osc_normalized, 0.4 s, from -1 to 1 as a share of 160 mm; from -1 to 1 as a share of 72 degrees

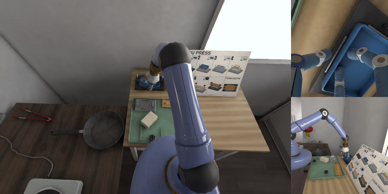R 608 143 44, 13 15 -98, 99 -1 13, 31, tips 0 -23 146, 20 12 146, -20 12 145. Base. Camera 11 153 774, 56 2 -83, 3 -100 0

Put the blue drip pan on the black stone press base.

[-0.026, 0.013, 0.129, -0.001, -0.001, -0.035, 0.53, 0.000, 0.000, 0.000, 0.000, 0.000, 0.000, 0.000, 0.000, 0.000, 0.000, 0.000, 0.000]
